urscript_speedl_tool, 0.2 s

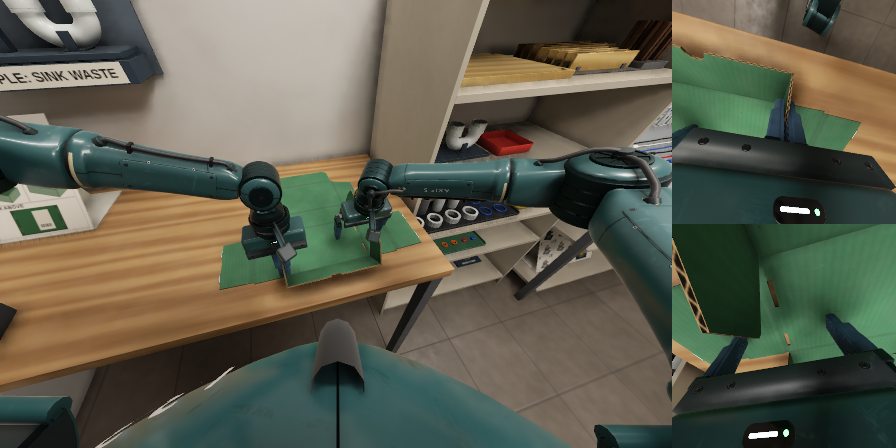R 61 444 423, -8 96 27, -96 0 -28, 110. L -112 413 278, 3 100 -6, -96 1 -27, 3. Base. Head 0 45. Camera 461, 0 70 71, 100 0 0

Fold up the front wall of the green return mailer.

speedl(in_tool([0.000, 0.000, 0.000, 0.00, 0.00, 0.00]), a=5) # right
rq_move(0) # right
speedl(in_tool([-0.027, -0.004, -0.004, 0.01, 0.69, -0.02]), a=5) # left
rq_move(248) # left
set_base([0.000, 0.000, 0.00])
set_head([0.00, 0.00])
